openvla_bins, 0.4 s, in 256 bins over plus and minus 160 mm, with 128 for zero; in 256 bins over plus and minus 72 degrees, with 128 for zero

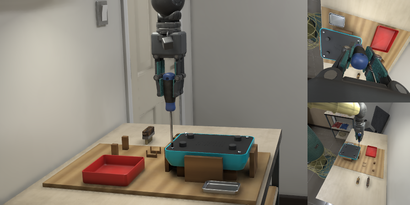R 43 -37 1312, 3 98 20, -93 -4 36, 31. Base. Camera 1339, -4 -98 -20

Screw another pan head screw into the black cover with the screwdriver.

127 118 126 126 100 122 0 128 128 128
